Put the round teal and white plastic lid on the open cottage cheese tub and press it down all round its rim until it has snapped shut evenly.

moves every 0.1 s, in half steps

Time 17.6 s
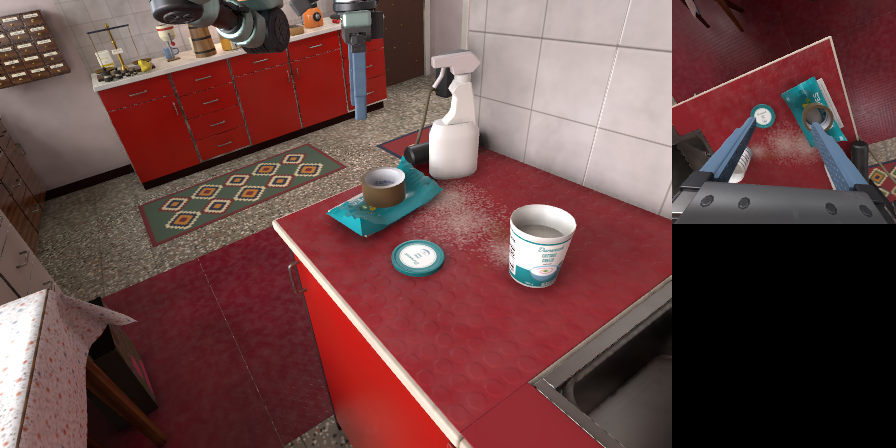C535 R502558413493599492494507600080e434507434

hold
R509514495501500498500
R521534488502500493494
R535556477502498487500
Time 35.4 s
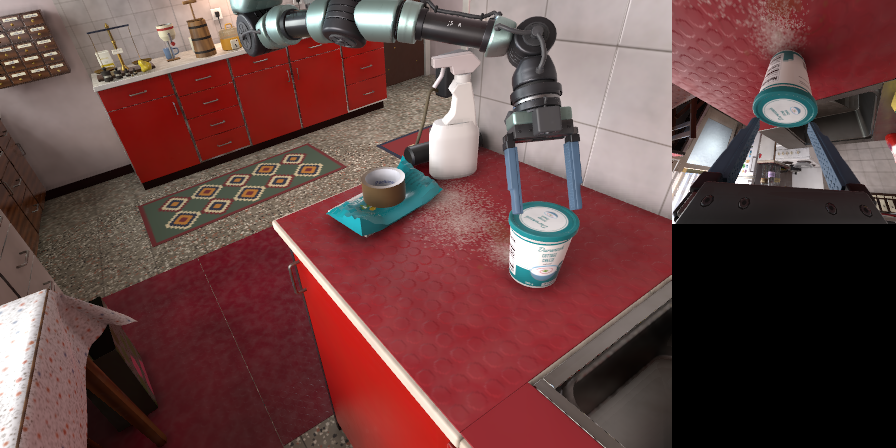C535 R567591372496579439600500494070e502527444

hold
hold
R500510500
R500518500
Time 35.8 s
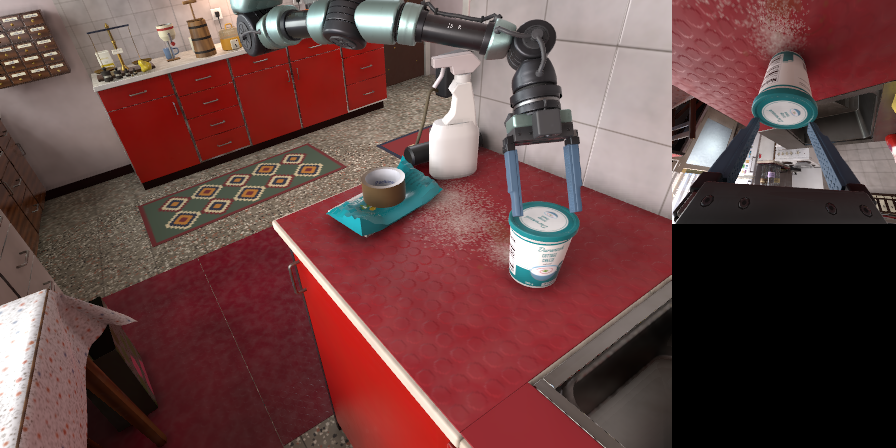C535 R567593372497579439600500494070e502528444

R499520498
R499516496
R498520494
R500526494
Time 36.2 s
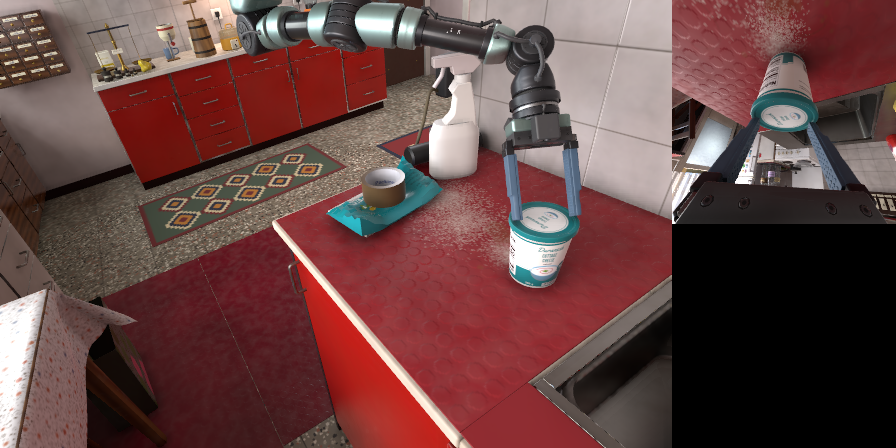C535 R567594372497578438600500494070e503530444

R500526494
hold
hold
R499514498
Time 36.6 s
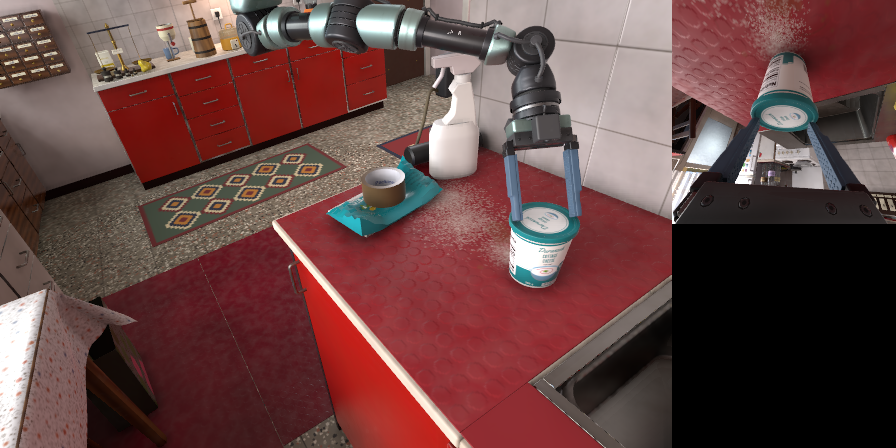C535 R567594372496578438600500494070e503530445

R499504502
R500492500
R500484500500498500500
R502486499502486499500
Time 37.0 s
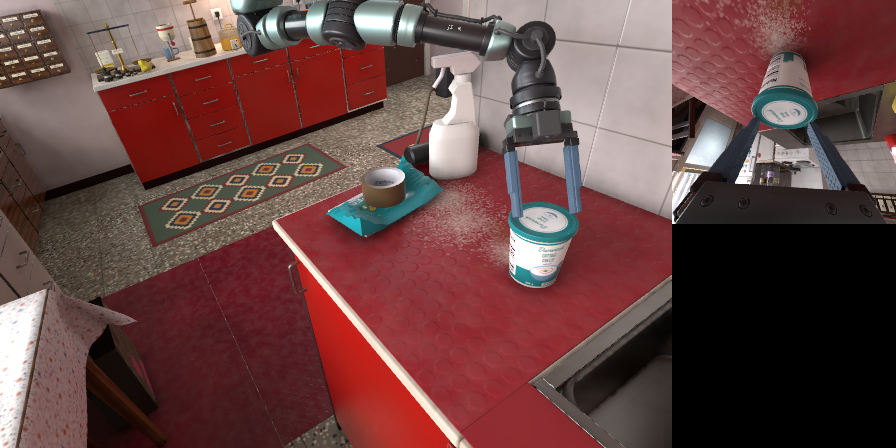C535 R567592372497579439600500496070e502528444

R502494499504472501500
R501500498505466503500
R502500499505466503500
R502500501506466500500
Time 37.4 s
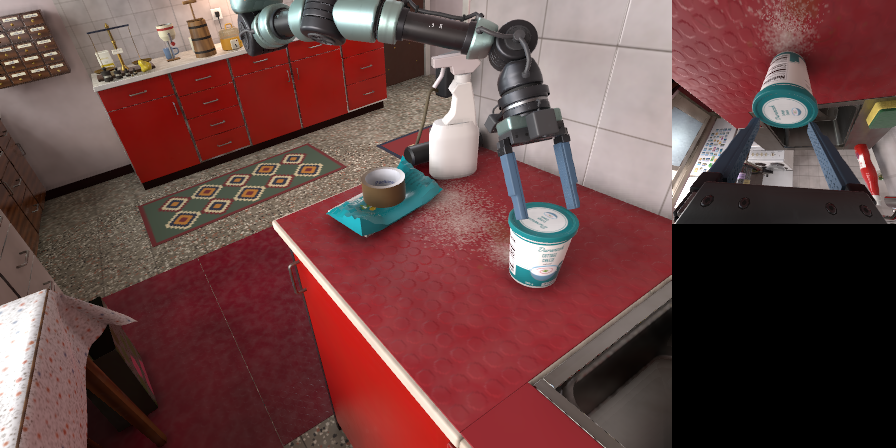C535 R567592372511581443598502521070e493524438

R502500501506464500500
R502500499505466503500e469490486
R502500499505466503500
R502500501504466501500
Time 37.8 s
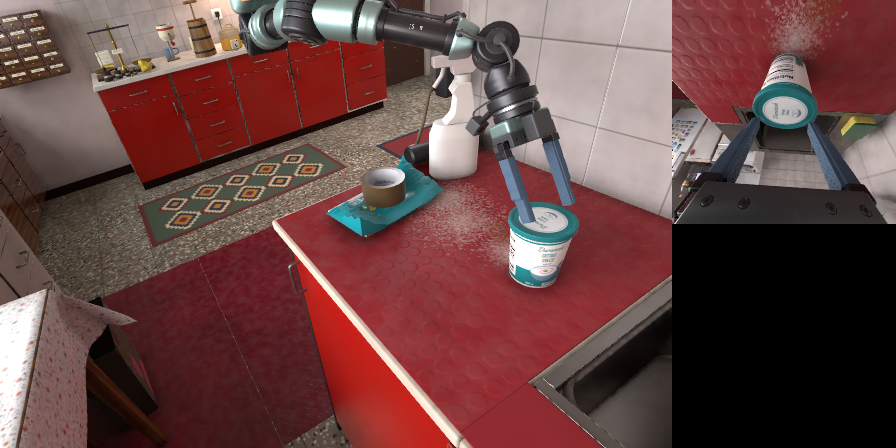C535 R568592372524583451589502546070e486522434

R502502501506466500500
R501502502507466502500
R500502500505468503500
R501510502502480501500
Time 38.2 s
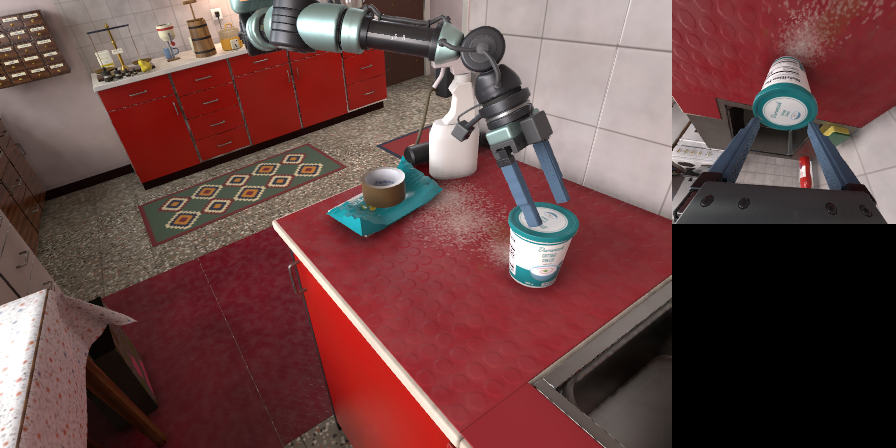C535 R568592372534586461575500566070e480525431

R500516500
R502518499
R503520497
R503522497
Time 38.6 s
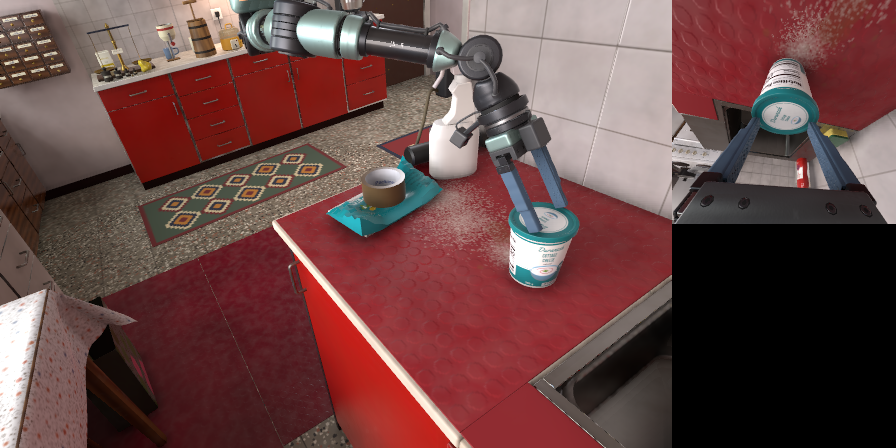C535 R568594372535585461575500567070e480527431

R503528497
hold
hold
R502516499e505496503
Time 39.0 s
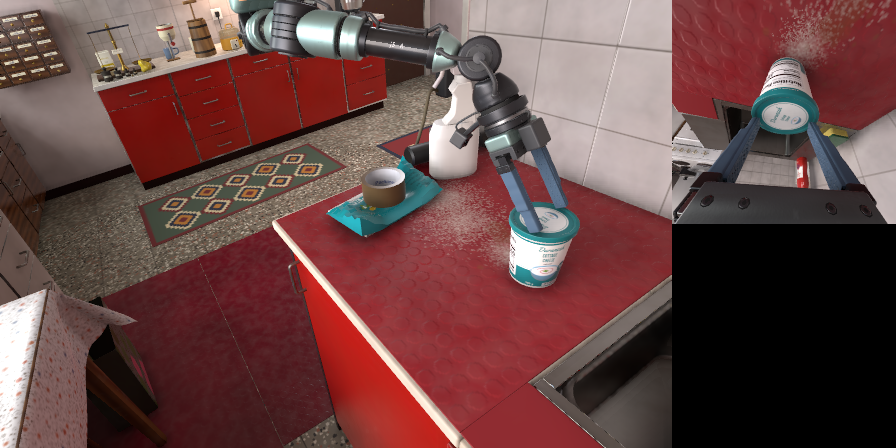C535 R568594372535585461575500567070e480527431

R499504502
R500492500
R501484502500498500500
R501484502499486498500
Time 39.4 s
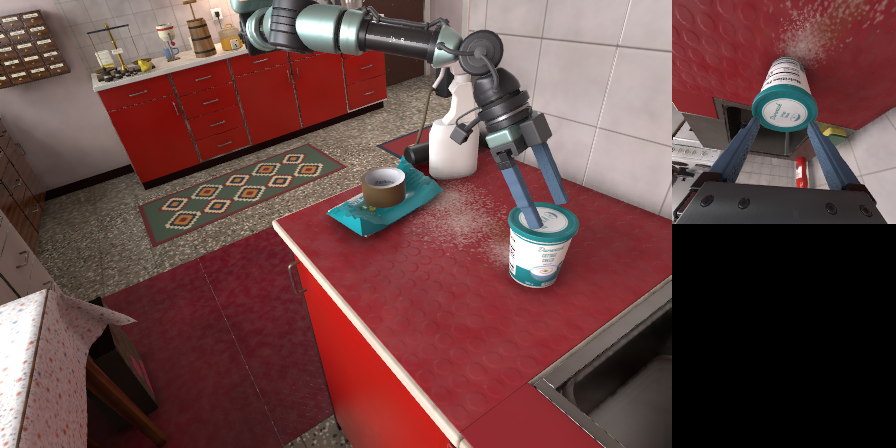C535 R568592373535585462573500568070e480525431

R500494500499472496500
R502500499498466494500
R502500499496466495500
R501500502496466495500
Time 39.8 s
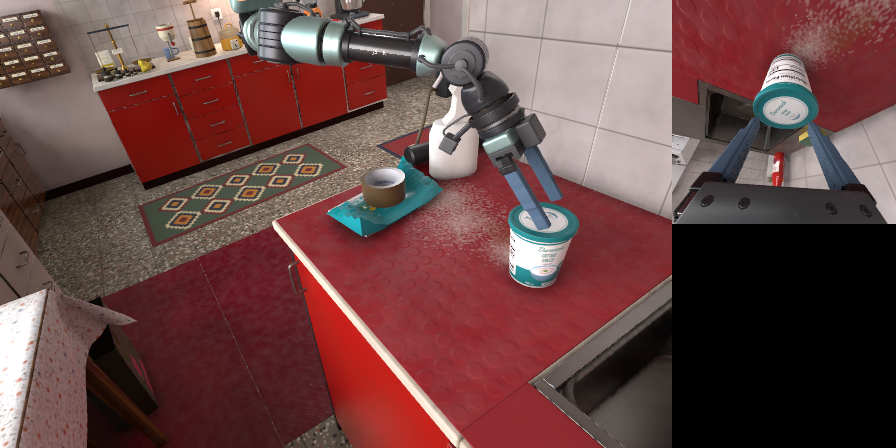C535 R568592373547583471554499584070e474528428

R501500502498466494500
R501500502498466494500
R500502500496466495500
R501500502496464495500
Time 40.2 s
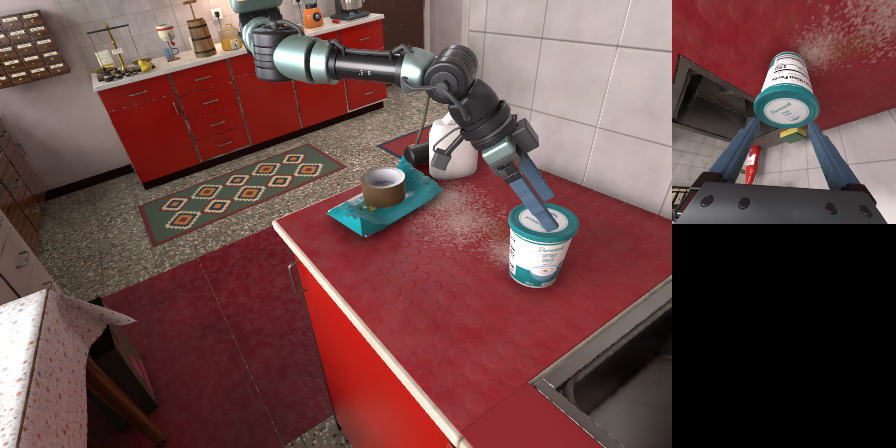C535 R568592373556581483531499595070e471534427

R501500504499464496500
R501500504499466496500
R501502504497468497500
R499508502497480497500
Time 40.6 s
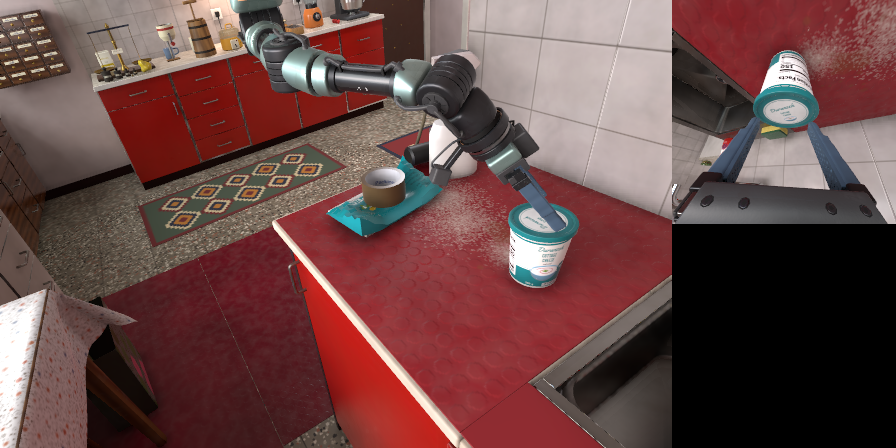C535 R569592374561579496507500600070e475539429

R500516500
R502518499
R504516501
R506520500
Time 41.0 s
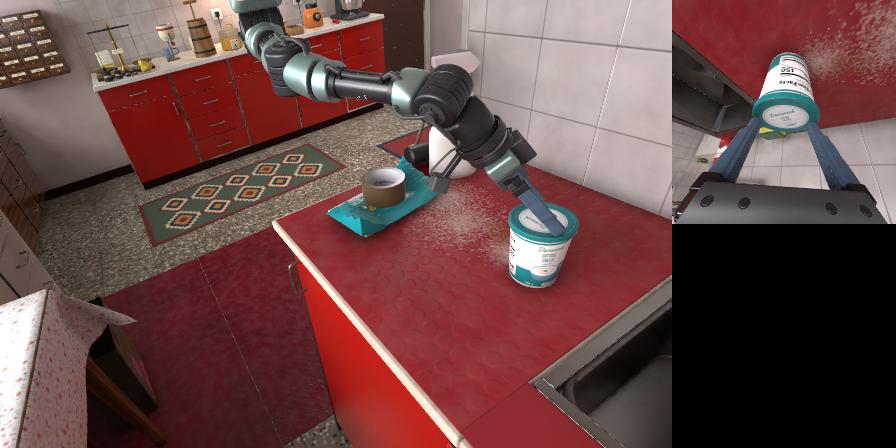C535 R568594374562578496506500600070e475541429

R508526500
hold
hold
R502510501e499492498
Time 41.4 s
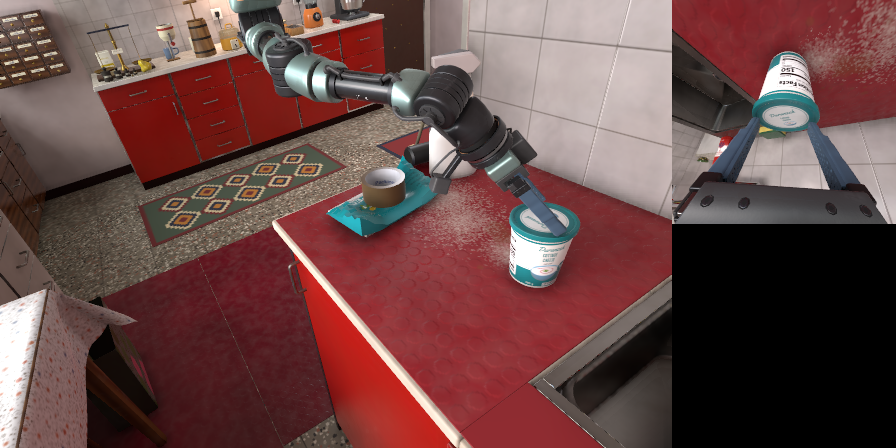C535 R569594374563578496506500600070e476541429

R498490501499500504500
R499464502497504511500
R495440506493506519503
R485430515488510524500
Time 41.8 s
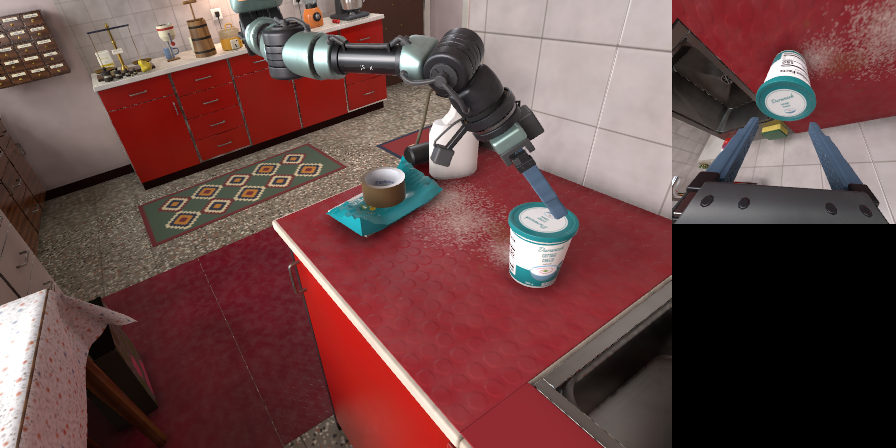C535 R568585375554584492509504600073e476534429

R478430523486512529505
R463438531484512532500e483412507
R455444540486512531500
R459456537489512526500
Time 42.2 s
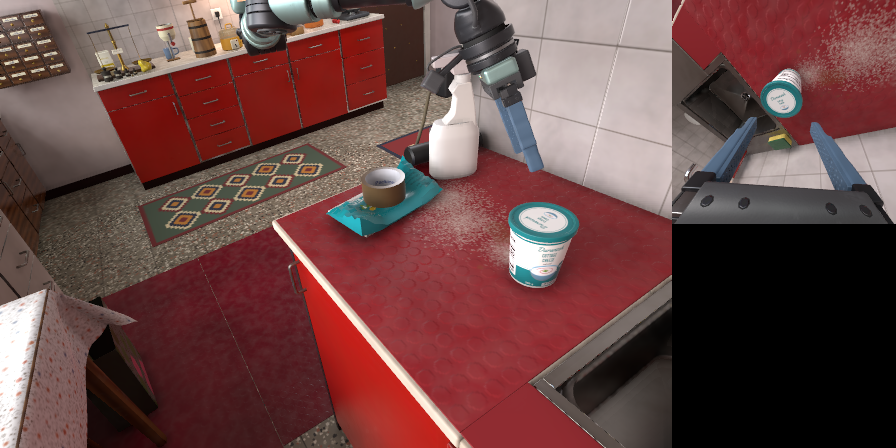C535 R560572382533592477515519597078e472516430

R469468530491508519500
R484484515497504511500
hold
hold
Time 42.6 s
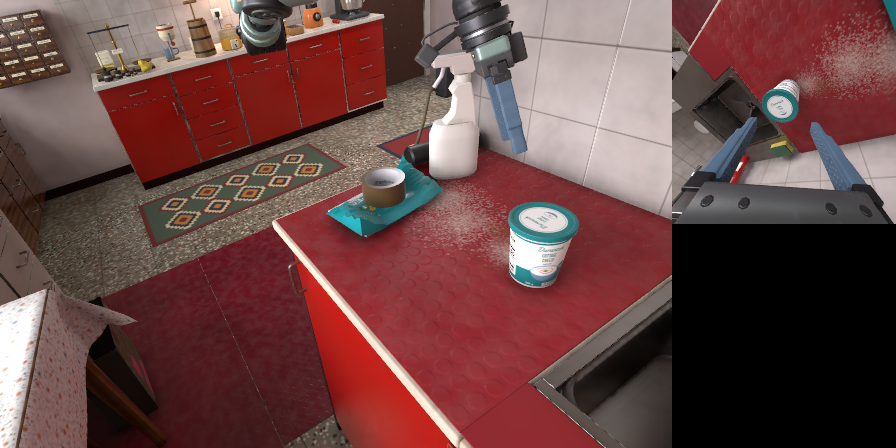C535 R557569385525593474517522596078e471510432

hold
hold
hold
R500500500
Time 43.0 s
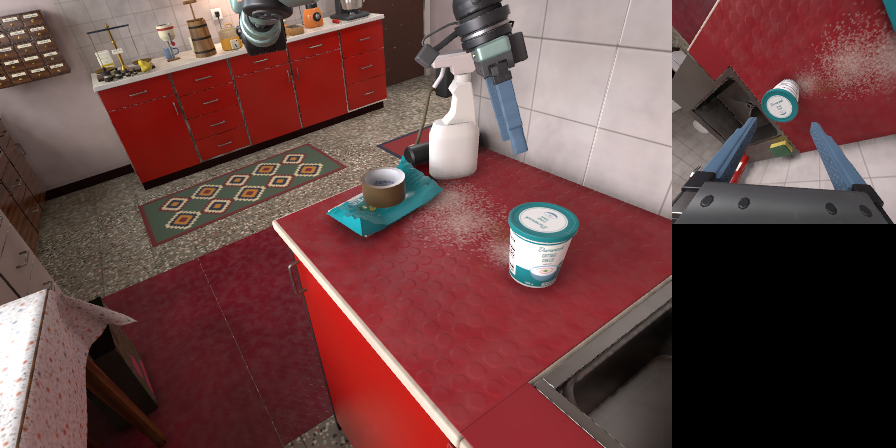C535 R557569385526593474517522596078e471511432

hold
hold
hold
hold
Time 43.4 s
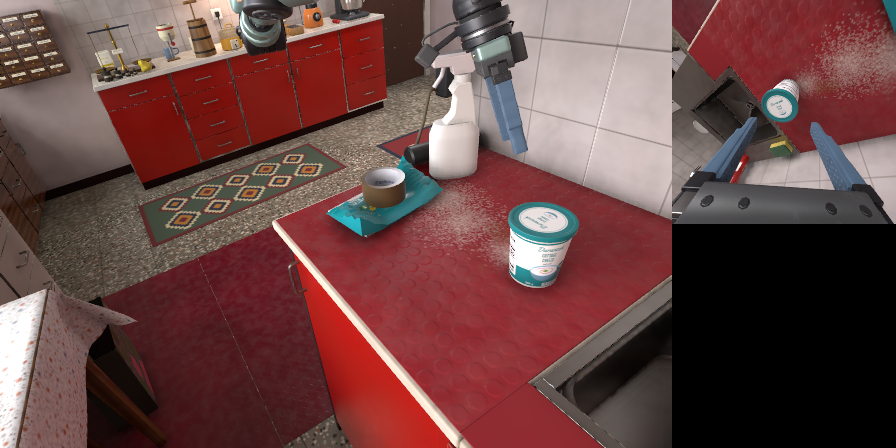C535 R557569385526593474517522596078e471511432

done
